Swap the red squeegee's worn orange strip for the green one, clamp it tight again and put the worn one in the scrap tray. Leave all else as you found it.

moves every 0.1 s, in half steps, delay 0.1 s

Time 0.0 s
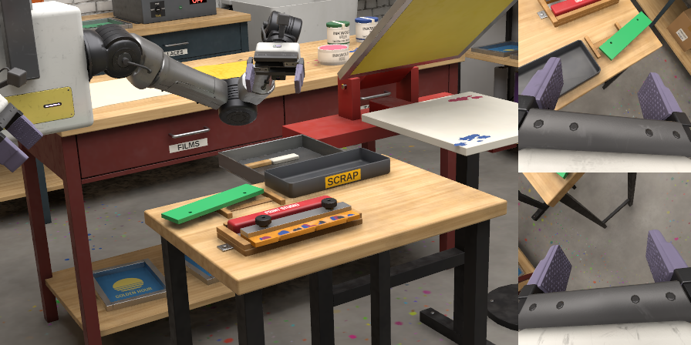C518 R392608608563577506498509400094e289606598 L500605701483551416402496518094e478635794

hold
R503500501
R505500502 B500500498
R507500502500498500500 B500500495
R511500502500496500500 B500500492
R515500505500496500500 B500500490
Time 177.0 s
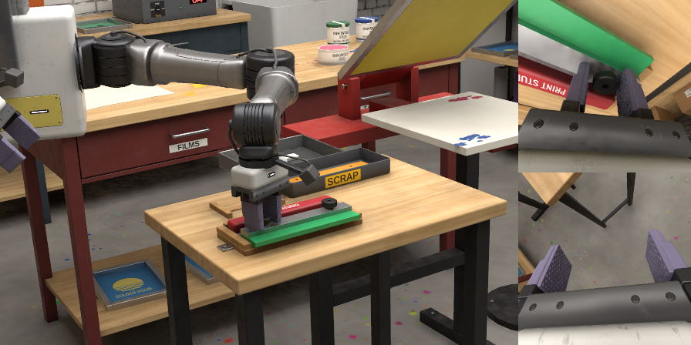C518 R391608608563577505497509400094e288607615 L492646605500600500449500414035e499596686

L500500500500388500500
L500500500498388501500
L500500500499390498500
L500500500499388498500e500496500
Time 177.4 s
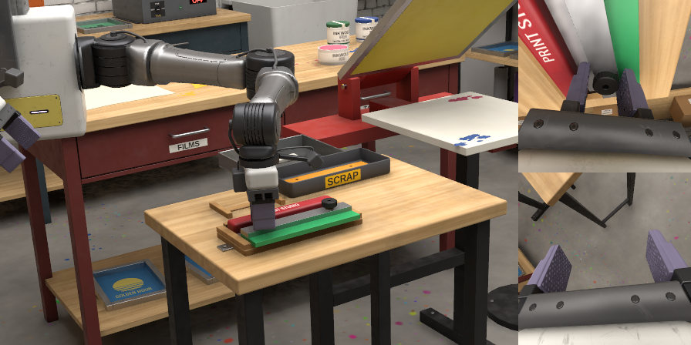C518 R391608608563577505497509400094e288607615 L492646605500600500529500404035e499597686

L499500498500396500500
L500500500500434500500
L500500500500476500500
hold
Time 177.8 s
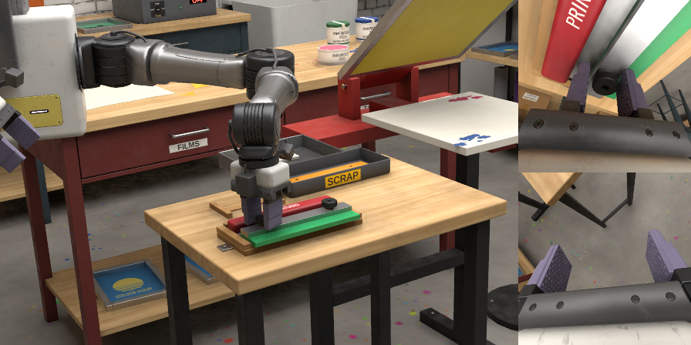C518 R391608608563577505497509400094e288607615 L492646605500600501578500438035e499596686

L500500500500500500480
hold
hold
hold
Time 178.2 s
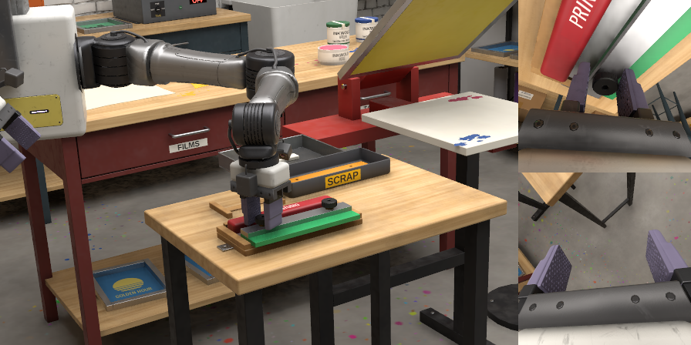C518 R391608608563577505497509400094e288607615 L492646604500600500579500438028e499596686

hold
hold
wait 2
L498500501500548500500
L498500501501594502500
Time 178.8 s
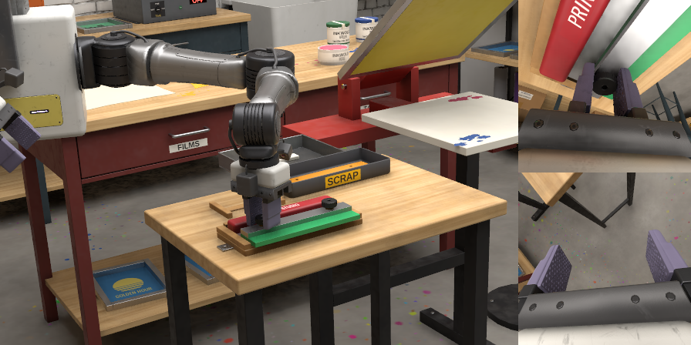C518 R391608608563577505497509400094e288607615 L492646604501600500576500435026e499596686

L496500501501612502500
L497500503501612502500
L497500503503612501500
L497500503503612501500e500494500
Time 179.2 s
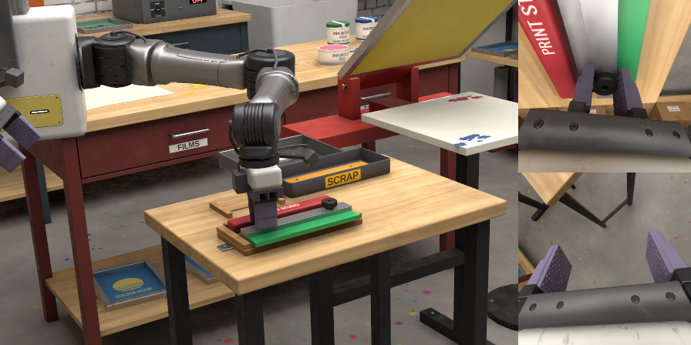C518 R391608607563577505497509400094e288607615 L492646604501600499505499400026e499597686

L497500503503612501500
L497500503503614501500
L497500503504614501500
L497500503504612501500
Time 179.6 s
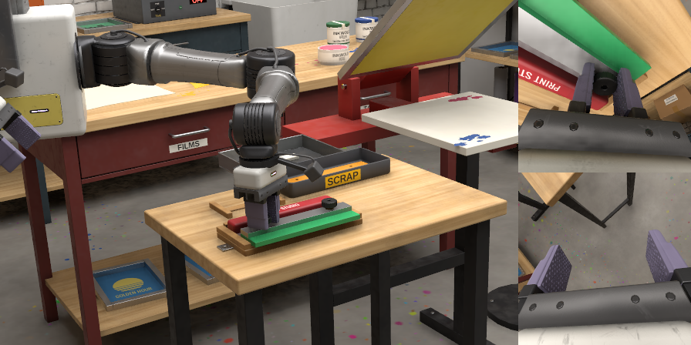C518 R391608608563577505497509400094e288606615 L492646604500600499429499430026e499596686

L497500503502612499500
L497500503502612499500
L497500503502612499500e500494500
L499500503502614499500
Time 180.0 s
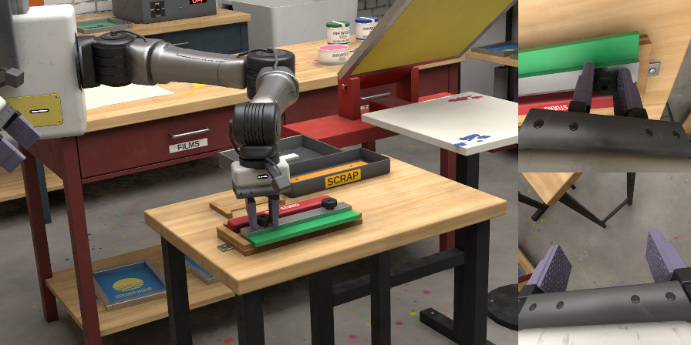C518 R391608608563577505497509400094e288606615 L492646604500600499400500505026e499596686

L499500503502614499500
L499500503502612499500
L499500503502612499500
L499500503502612499500
